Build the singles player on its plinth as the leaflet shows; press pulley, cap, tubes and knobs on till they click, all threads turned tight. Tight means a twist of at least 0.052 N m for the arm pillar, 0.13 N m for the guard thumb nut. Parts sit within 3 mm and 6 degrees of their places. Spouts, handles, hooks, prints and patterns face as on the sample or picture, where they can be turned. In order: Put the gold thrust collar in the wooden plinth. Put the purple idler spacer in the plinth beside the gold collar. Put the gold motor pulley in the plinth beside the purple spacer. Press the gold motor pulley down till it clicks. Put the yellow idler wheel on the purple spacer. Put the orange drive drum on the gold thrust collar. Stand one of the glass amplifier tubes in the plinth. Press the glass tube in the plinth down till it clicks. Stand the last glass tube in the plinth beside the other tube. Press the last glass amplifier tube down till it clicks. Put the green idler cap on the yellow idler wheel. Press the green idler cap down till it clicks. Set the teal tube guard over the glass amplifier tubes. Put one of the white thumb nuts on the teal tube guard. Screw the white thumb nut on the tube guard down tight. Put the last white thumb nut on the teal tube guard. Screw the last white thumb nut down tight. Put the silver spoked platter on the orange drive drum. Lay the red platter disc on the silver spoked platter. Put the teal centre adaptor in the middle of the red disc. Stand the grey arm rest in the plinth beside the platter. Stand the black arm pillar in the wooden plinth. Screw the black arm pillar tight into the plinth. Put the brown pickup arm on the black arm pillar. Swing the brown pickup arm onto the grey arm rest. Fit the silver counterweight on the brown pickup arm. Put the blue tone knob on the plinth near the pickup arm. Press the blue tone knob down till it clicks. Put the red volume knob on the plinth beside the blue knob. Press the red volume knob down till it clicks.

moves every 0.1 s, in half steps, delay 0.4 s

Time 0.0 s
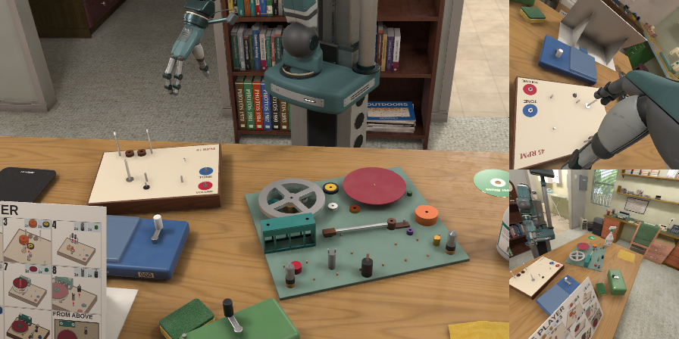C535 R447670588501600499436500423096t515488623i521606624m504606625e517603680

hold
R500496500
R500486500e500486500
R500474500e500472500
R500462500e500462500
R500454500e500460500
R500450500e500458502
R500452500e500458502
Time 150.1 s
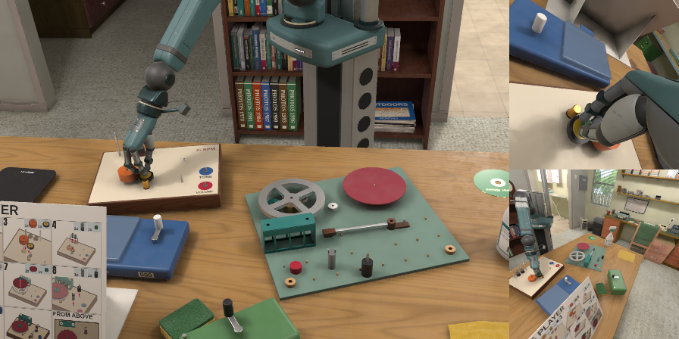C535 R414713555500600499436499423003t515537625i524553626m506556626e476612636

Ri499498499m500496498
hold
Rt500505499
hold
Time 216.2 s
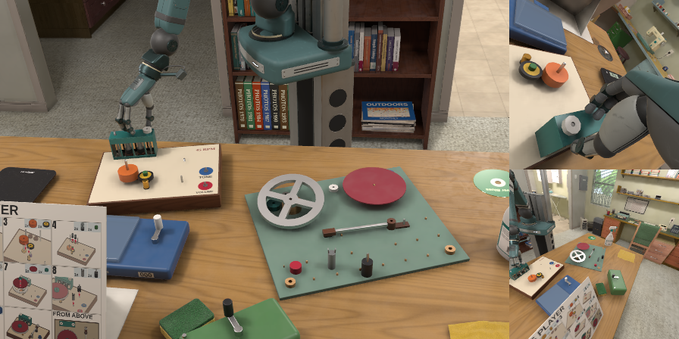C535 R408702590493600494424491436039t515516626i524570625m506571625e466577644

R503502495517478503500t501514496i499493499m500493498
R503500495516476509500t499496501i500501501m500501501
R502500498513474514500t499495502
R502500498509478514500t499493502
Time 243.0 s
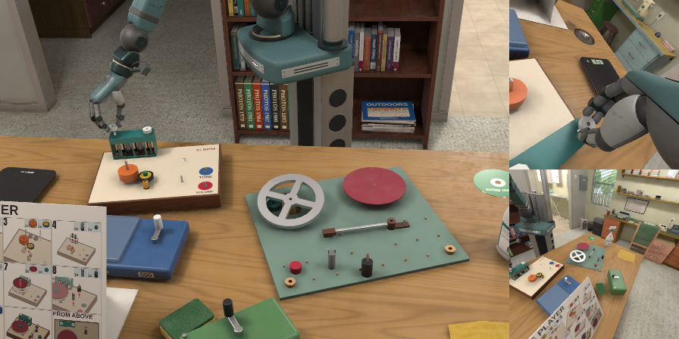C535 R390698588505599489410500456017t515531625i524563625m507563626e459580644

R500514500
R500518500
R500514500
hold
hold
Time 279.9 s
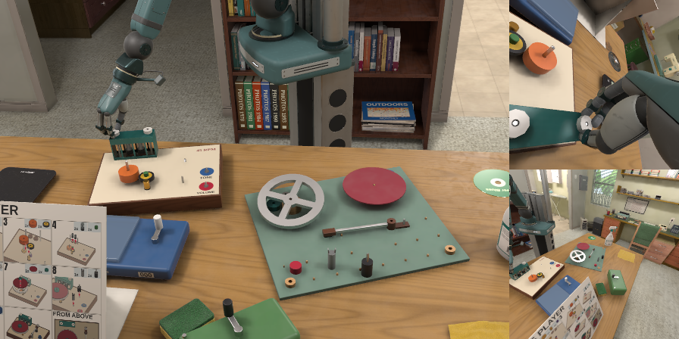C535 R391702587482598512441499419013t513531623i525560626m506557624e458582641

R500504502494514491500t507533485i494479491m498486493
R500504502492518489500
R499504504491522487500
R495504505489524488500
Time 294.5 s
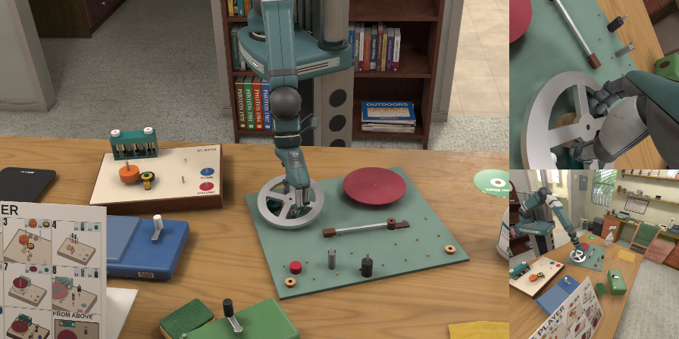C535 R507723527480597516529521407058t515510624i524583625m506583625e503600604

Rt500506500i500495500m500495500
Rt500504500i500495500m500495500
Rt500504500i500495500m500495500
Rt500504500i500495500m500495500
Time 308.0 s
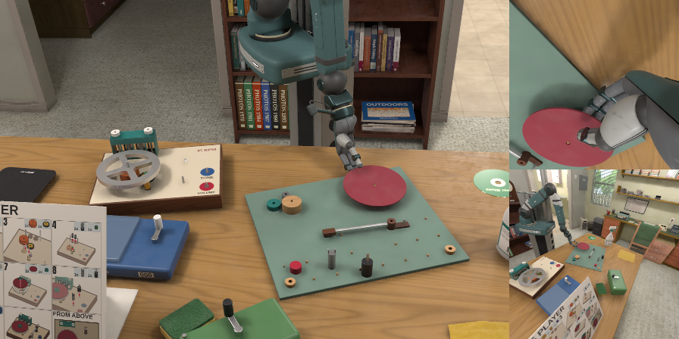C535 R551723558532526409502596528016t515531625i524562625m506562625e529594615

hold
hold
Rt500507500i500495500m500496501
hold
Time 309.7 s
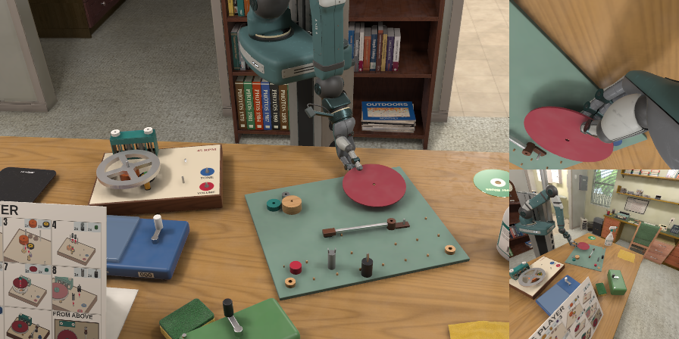C535 R552723558533520408505597523000t516542624i527552625m508554626e530597613

R500490500498500498500
R500472500493500497500
R500462500491500496500
R498460502491500496500
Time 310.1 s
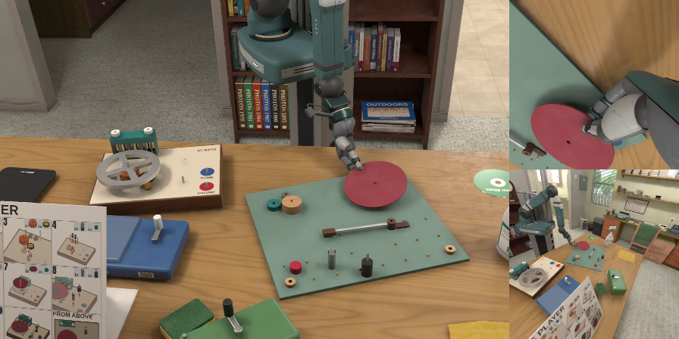C535 R551723558533520408505597523000t515542624i520554625m507553625e530597613

R498472502493500497500
R500486500
Rt504535480
hold
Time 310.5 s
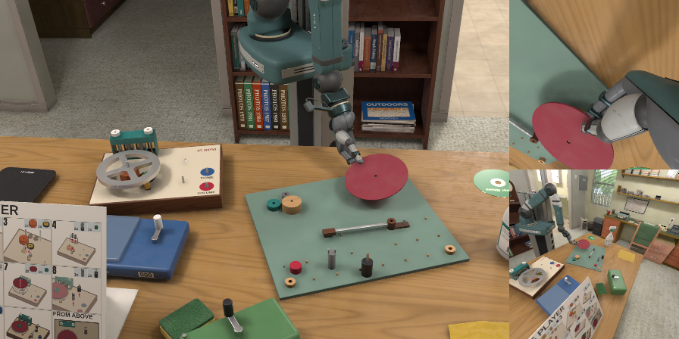C535 R551717558533515407507598518000t515542624i521554625m505552625e529594615

hold
R487486495500502500500
R469474488500508500500
R442474477500514500500
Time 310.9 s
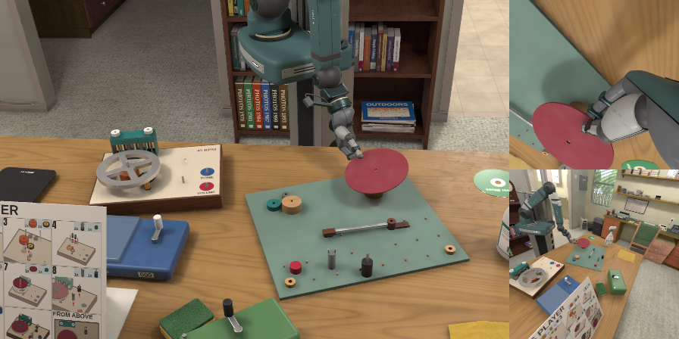C535 R551714558534513407508598516000t515542624i521554625m505552625e528592617

R418482470500520500500
R405486464502524500500
R401486465502524500500
R398486470500524502500
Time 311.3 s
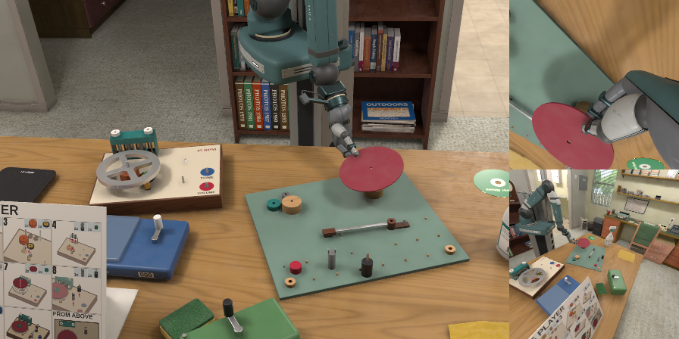C535 R545711555528513405509598516000t515542624i521554625m505552625e524588618

R397486474500524500500
R396486480500524500500
R394484489500524500500t503535480
R391486495502524500500
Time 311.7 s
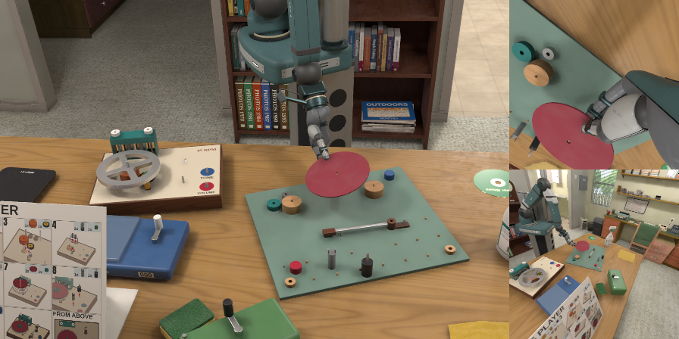C535 R527708548513514402511598515000t515542624i521554625m505552625e516587617

R392486499502524500500
R393486505500524500500
R394486511500524500500
R393486515500524500500
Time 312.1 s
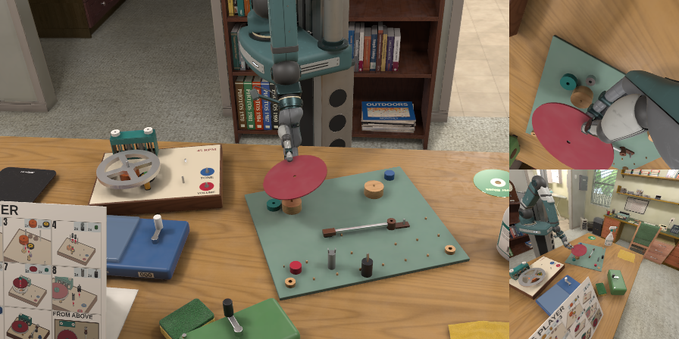C535 R501705545494515401514598514000t514542624i521554625m505553625e503584619

R394484519502524500500
R395486525502524500500
R395486527500524500500
R396486531500524500500
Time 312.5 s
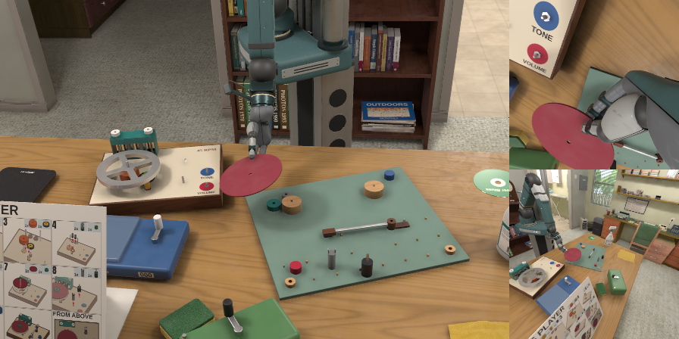C535 R478702547477515404516598512000t514542624i521554625m505553625e494582622

R399486535502524500500t502535481
R402486538502524500500
R400486541500524500500
R401486544500524500500
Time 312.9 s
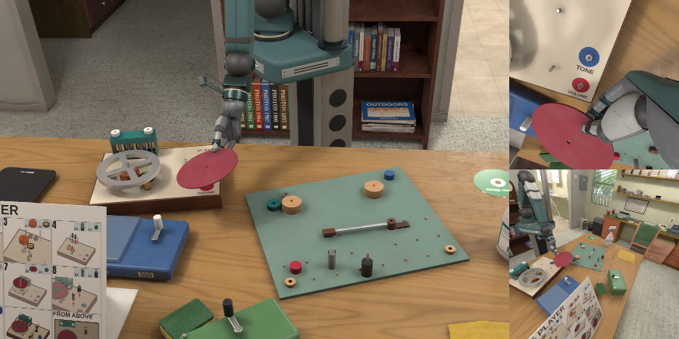C535 R459699551462516409518598510000t514542624i521554625m505553625e487580625

R403486546500524500500
R407486545500524500500
R415488544502522500500
R432490536502516500500
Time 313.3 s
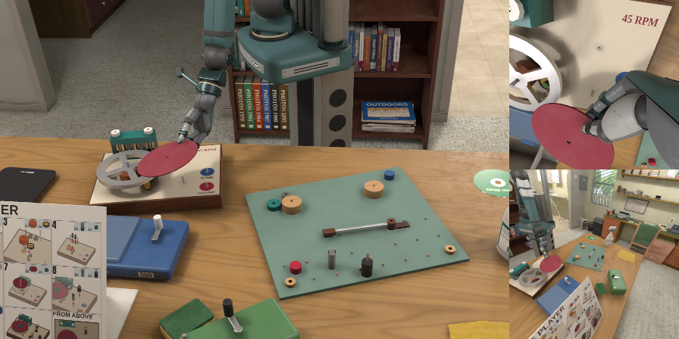C535 R438696560447517417519598508000t514542624i521554625m505553625e480578631

R452492524500512500500
R474496513
hold
hold
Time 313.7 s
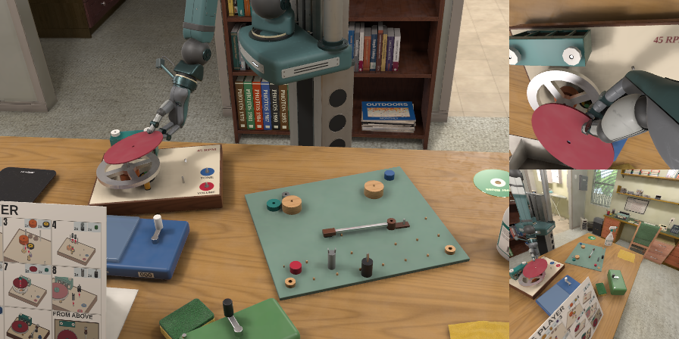C535 R419693569434518427521598505000t514542624i521554625m505553625e474577636

hold
R498512502505500497500
R499526504509500494500
R498536502
R500540500502500498500
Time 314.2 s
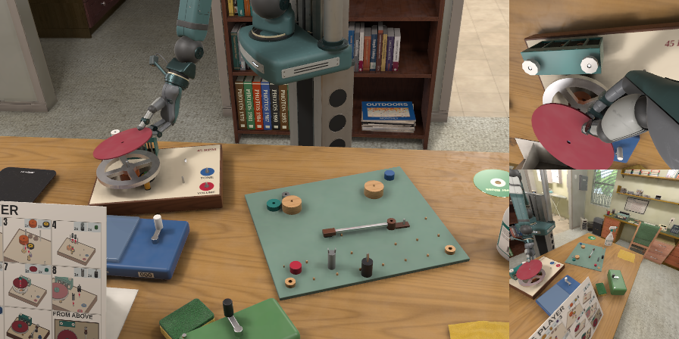C535 R414693571432518429521598504000t514542624i521554625m505553625e472577637

R500534500
R500522500t501535481
R500516502
R500512500500500500500
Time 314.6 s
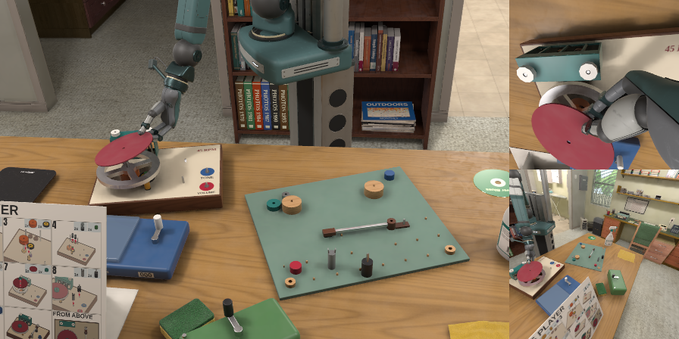C535 R414698572432523430524597508000t514542624i521554625m505553625e470579635

R500510500502500498500
R500506500
R500502500502500498500
hold
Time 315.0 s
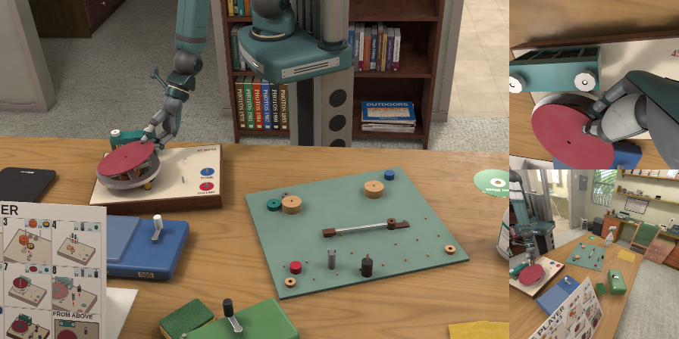C535 R414704572432523430524597508000t513542624i521554625m505553625e467583631

hold
hold
R500500502502500500500
R500500502504500497500
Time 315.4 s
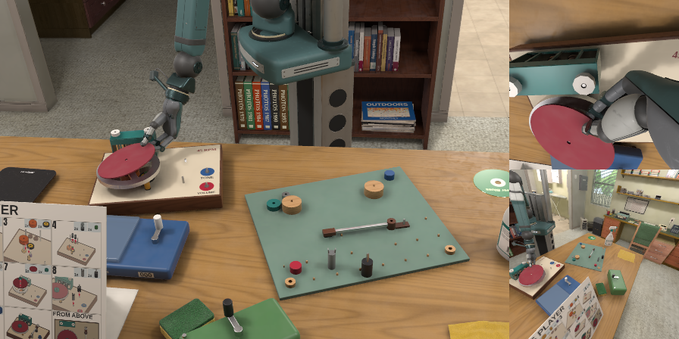C535 R414705572432525431525596510000t513542624i521554625m505553625e467583631

R500500500
R500500500504500497500
R500500500504500497500
R500500500504500497500
hold
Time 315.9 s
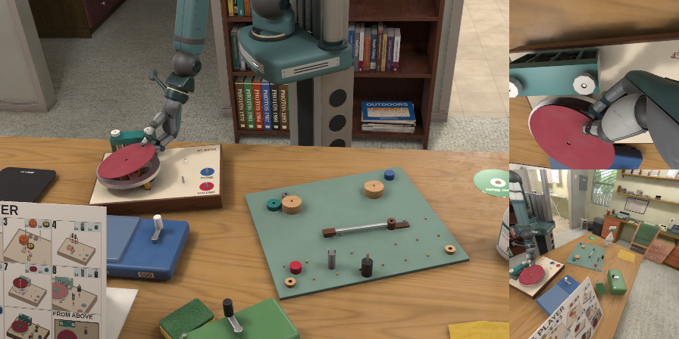C535 R414705572433527431527596511000t513542624i521554625m505553625e467583631

hold
R500494498502500498500t500527487i499484493m500486493
R499490494504500497500t500510497i500495498m500495498
Rt500499500i500501500m500501500
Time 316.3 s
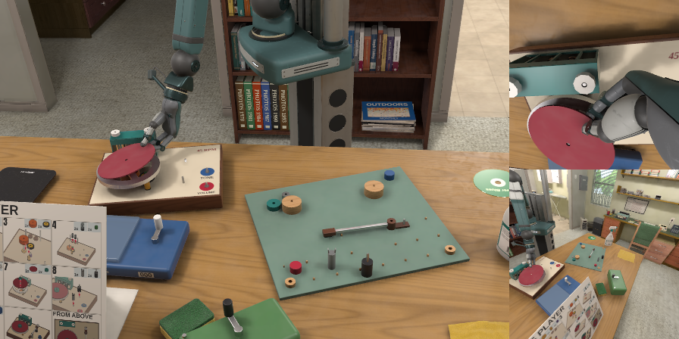C535 R414705572433529432528595513000t513542624i521554625m505553625e467583631

Rt500497500i500503500m500503500
Rt500495499i499505500m500505499
Rt501490499i501510500m500509499
Ri503506500m501507499
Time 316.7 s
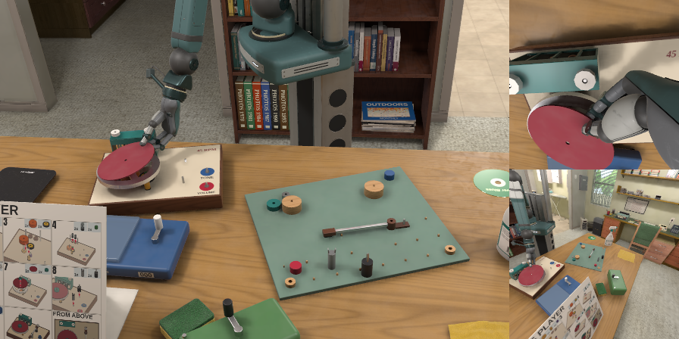C535 R414704571434531432529594515000t513541625i520555625m505554626e468582632

Rt501495500i503503500m501504500
Rt501499501i502499500
Ri501499500
Rm501500500
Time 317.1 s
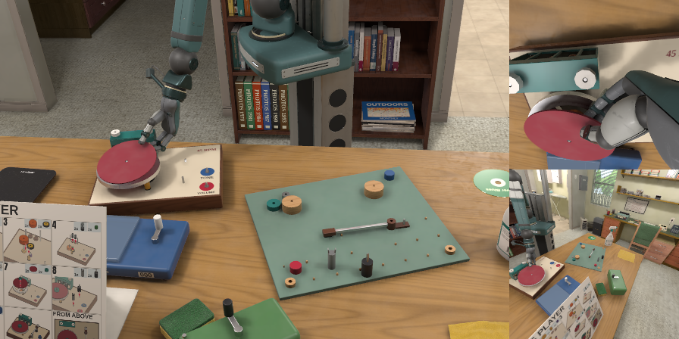C535 R414704571434531432529594515012t514534624i520562625m505561625e468582632

R500500500502500500500i501500500
R498500500513500491500m501501500
R498502500525500481500
R498502498532500475500
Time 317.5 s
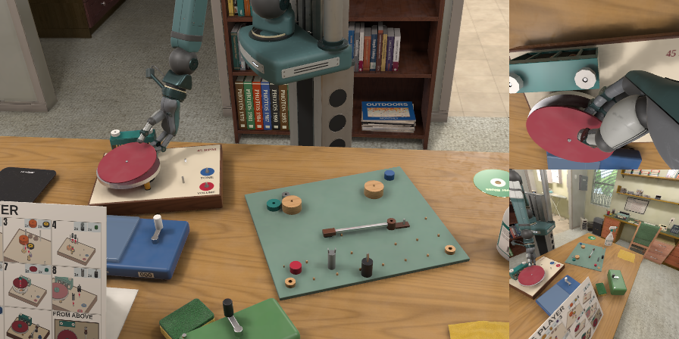C535 R414704571434531432529594515016t515531625i523562625m506563625e468582632

R498502498535500472500m500501501
R501502504528500478500
R506502509518500486500m499499500
R511504514
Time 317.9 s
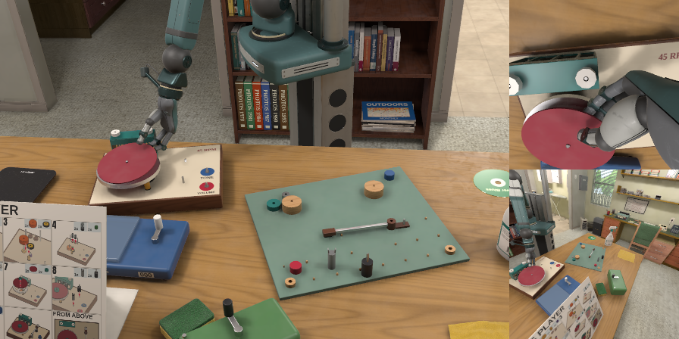C535 R414705571437545437538589526016t515531625i524562625m507563625e468582632

R511504516504500497500
R514496518
R515488515500502500500t500496500i500504500m500504500
R527484494494516499500t500486500i500513500m500513500
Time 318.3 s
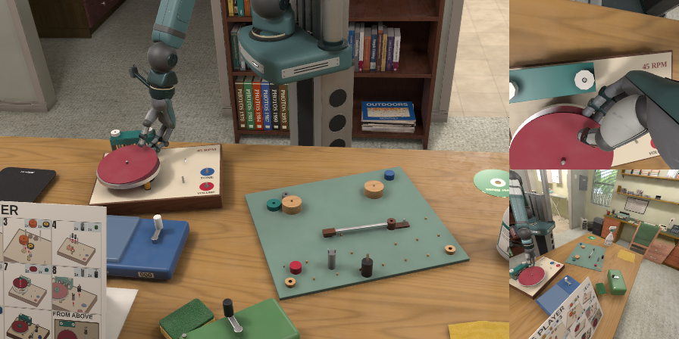C535 R415706573445564446549577541017t515531625i524562625m507563626e467583631

R545488469487534495500
R562498445482550489500i500509500
R576510432477562486500
R583514428474568481500
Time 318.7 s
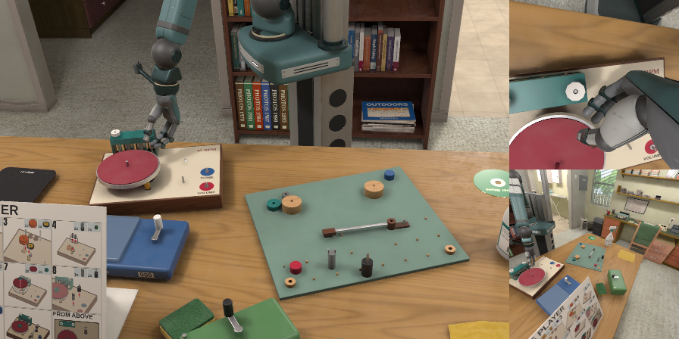C535 R418705576444564447551576540020t515529625i524565625m506565625e469581633

R586514430473568479500
R589512437472568475500
R593512445474568473500
R594512452476566470500
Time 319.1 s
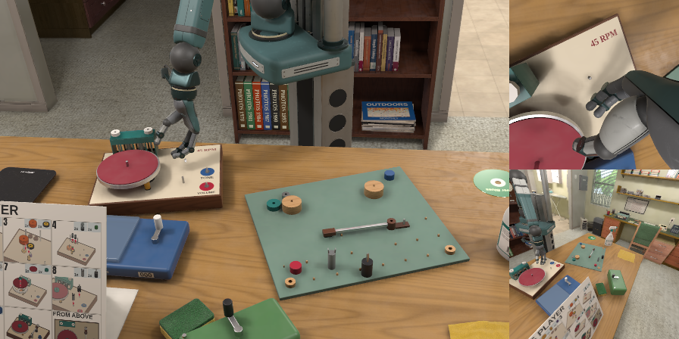C535 R431705564432563463566575504043t515518625i524576625m506576625e475581629

R595512456475566468500
R594510459474566464500
R590510461476564464500
R588510462478562462500
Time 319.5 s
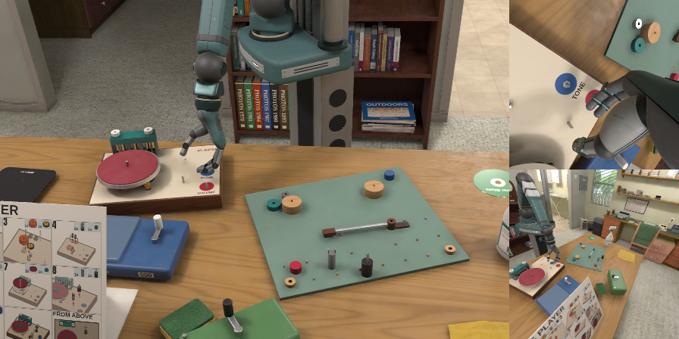C535 R449708553432572486569558456043t515518625i524576625m506576625e481583622

R586510460480562459500
R584510461481562457500
R582510463481560455500
R577514468481556457500
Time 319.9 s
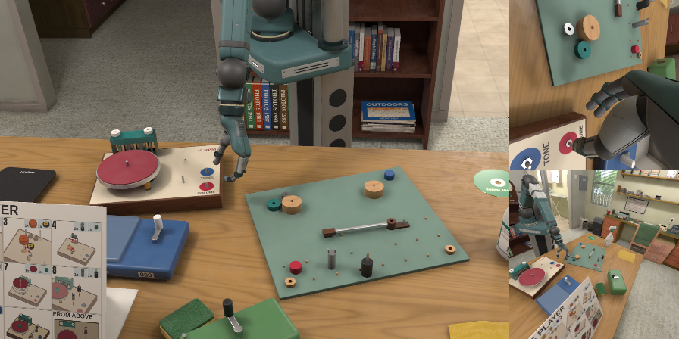C535 R468711545450587502550530419043t515517625i524576625m506576625e488585619

R570516472483550458500
R547526480490534471500
R521534492495514487500
R506526499
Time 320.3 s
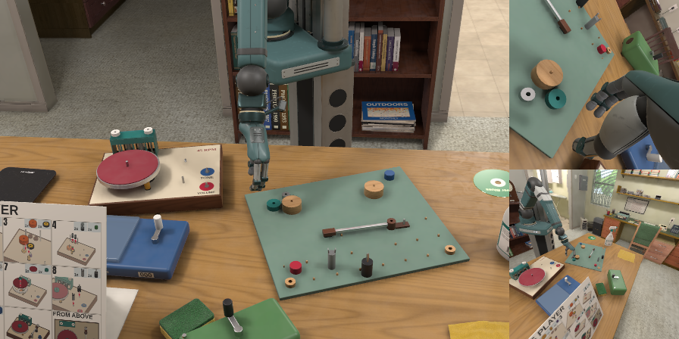C535 R487714537482598504514507401043t515517625i524576625m506576625e493588615

hold
R502500500500500500500
hold
R500502500
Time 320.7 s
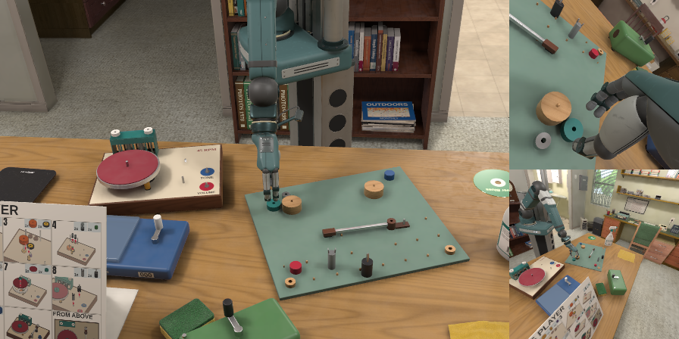C535 R495720534500600500494500400043t515517625i524576625m506576625e496592610

R500512500
R502524498
R502530498
R500530500
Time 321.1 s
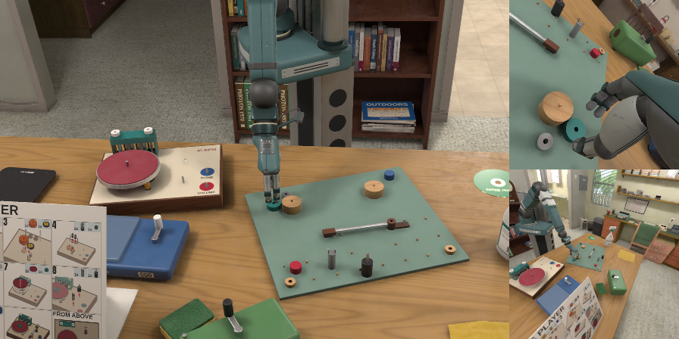C535 R496720533500600500494500400043t515517625i524576625m506576625e497593609

R500526500
R500522500
R500512500
hold
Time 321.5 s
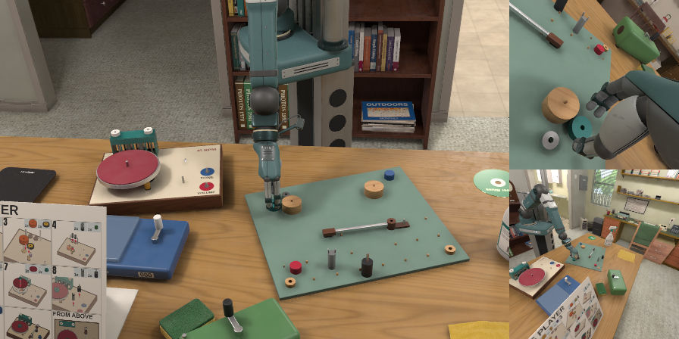C535 R496725533500600500494500400043t515517625i524576625m506576625e496596607

hold
Rt500507500i500495500m500495500
hold
Rt500507500i500495500m500495500
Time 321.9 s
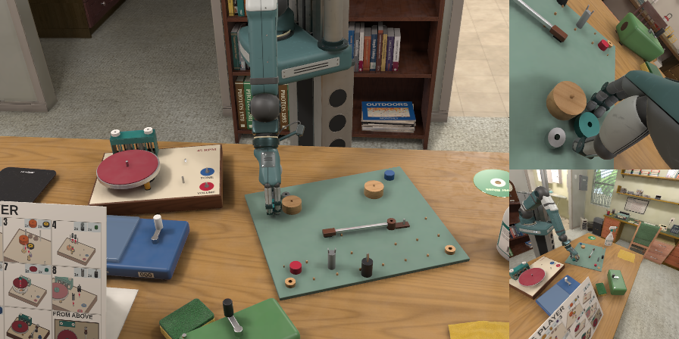C535 R496729533500600500494500400043t515517625i524576625m506576625e496599604

Rt500506500i500495500m500495500
Rt500505500i500495500m500495500
Rt500501500i500499500m500499500
Rt501505498i499498499m500499499
Rt501510497i499497499m500497498
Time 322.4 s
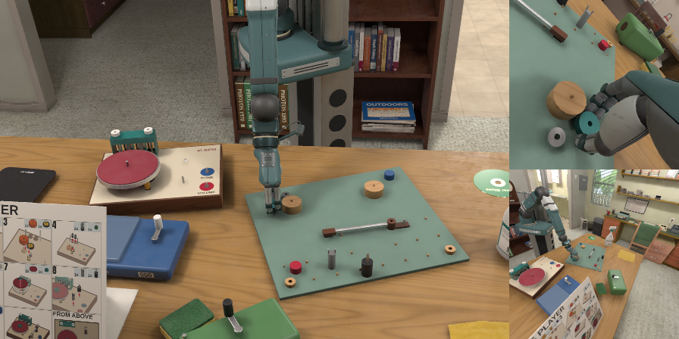C535 R496729533500600500494500400032t515524625i524571625m506571625e496599604

Rt501512497i499495499m500495498
hold
hold
R496478501
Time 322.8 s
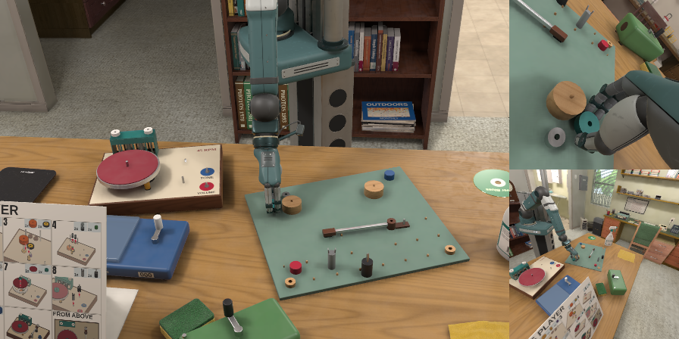C535 R496729533500600500494500400030t515525625i524569625m506570625e496599604

R490456502500502500500
R471448510500506500500
R448450517500512500500
R424460519500516500500
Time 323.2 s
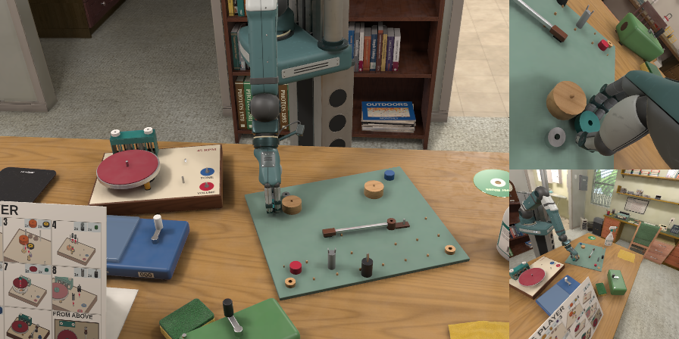C535 R496729533500600500494500400028t515526624i524569626m506569625e496599604

R405468525500520500500
R397472527500522500500
R398474529500522500500
R398474529500520500500
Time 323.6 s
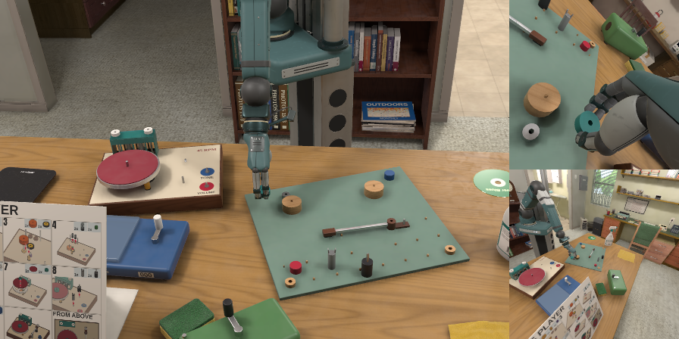C535 R488718535500600500488500401028t515526624i524569626m506569625e494592611

R397472527502520502500
R395472527502520500500
R395472527500522500500
R396474529500522500500
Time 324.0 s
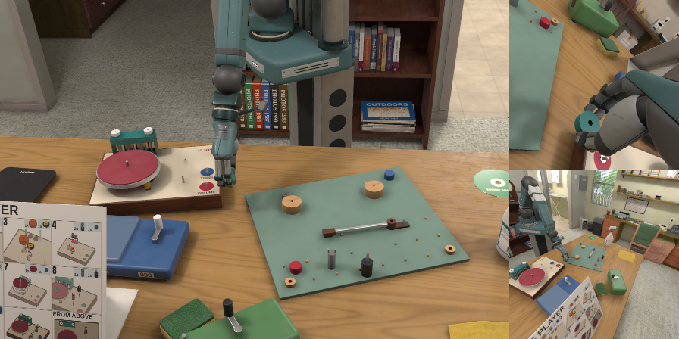C535 R467712541500600499472500404028t515526624i524569626m506569625e485587617

R398474531500520500500
R398472529500520502500
R396472529500520502500
R396474529500520502500
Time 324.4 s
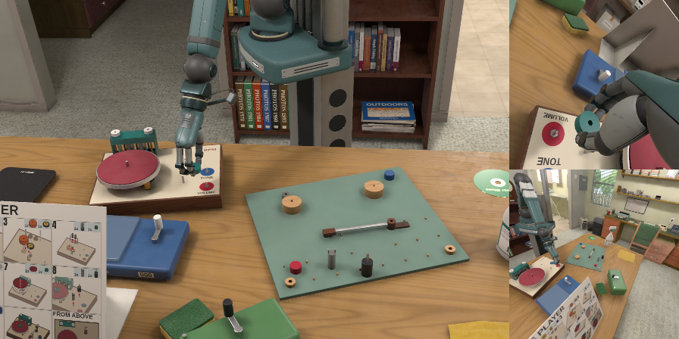C535 R445706546501600500457500410028t515526624i524569626m506569625e478584623

R398476529500518500500t500509498
R406486527500516500500
R417502525500514502500
R446520517500510502500
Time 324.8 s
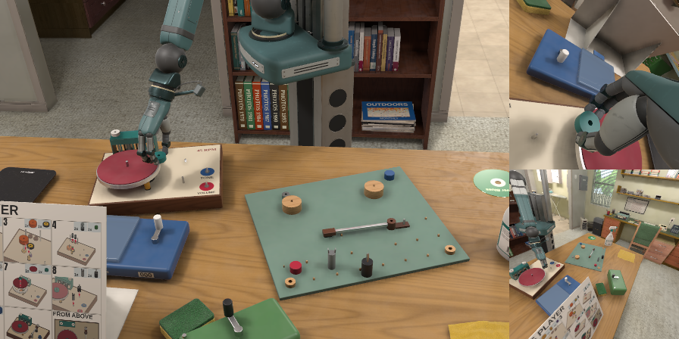C535 R423700552500600500444500417028t515526624i524569626m506569625e471583628

R477532509
R495522503
R498508502
hold
